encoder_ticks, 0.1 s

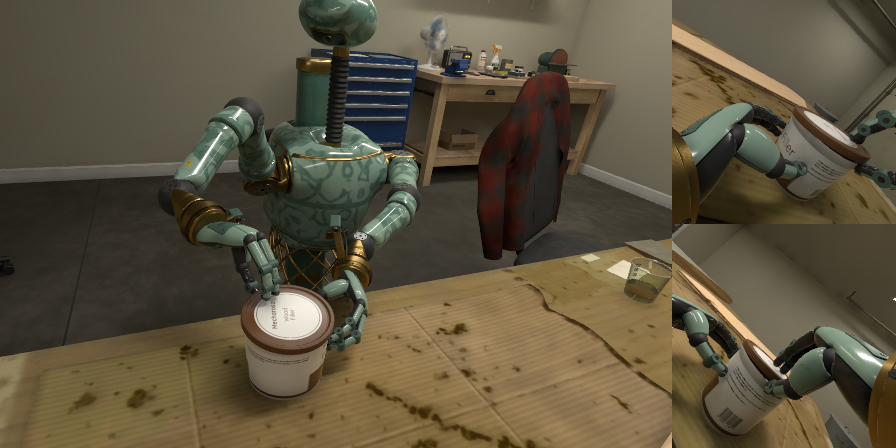R joints 144 13 -35 82 -77 64 63, 538 -287 110, 60 28 -75, 68 32 66, 20, tips 12 17 105, 18 51 105, 3 49 106. L joints 92 -22 76 37 16 23 -5, 558 -223 57, 31 -93 -17, -95 -32 0, 54, tips 13 -11 105, 18 -79 105, 3 -76 105. Torso joints 418. Camera 975 -399 433, -81 38 -44, 38 92 9
3681,2195,1651,2981,1177,2777,2768,20,12,17,105,18,51,105,3,49,106,3097,1797,2912,2465,2224,2315,1986,54,13,-11,105,18,-79,105,3,-76,105,418

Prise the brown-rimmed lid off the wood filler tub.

3681,2177,1634,2950,1137,2769,2834,1,13,21,105,18,45,105,3,43,106,3096,1793,2911,2460,2225,2309,1984,50,13,-11,105,18,-74,106,3,-75,105,418
